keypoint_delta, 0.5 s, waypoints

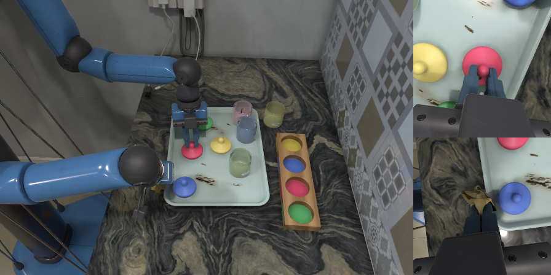R -128 677 458, 0 88 47, 100 0 1, 7. L -49 718 613, 2 98 -21, -100 0 -9, 16. Base. Camera 752, -1 75 66, 100 1 0

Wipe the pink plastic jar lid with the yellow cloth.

R500500500496501500505501500 L499500500516501501485501498 B500500500
